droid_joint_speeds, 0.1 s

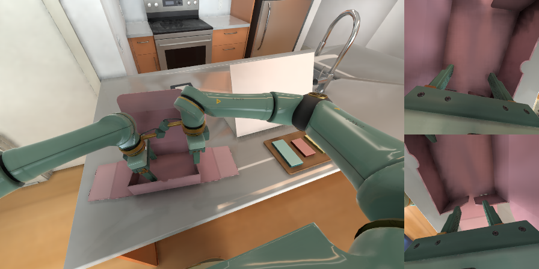R joints 77 29 -82 103 -142 113 132, 437 -103 79, 0 0 -100, 99 -12 0, 50. L joints 77 25 -88 93 105 -89 -3, 456 47 37, -2 -20 -98, -99 11 0, 80. Torso joints 388. Base. Camera 123 -25 521, 65 -22 -73, -32 -95 0

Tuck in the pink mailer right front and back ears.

[0.00, 0.00, 0.00, -0.01, 0.00, 0.00, 0.00, 0.52, 0.45, 0.25, 0.07, 0.24, 0.58, -0.42, 0.06, 0.27, 0.001, 0.000, 0.000, 0.00]
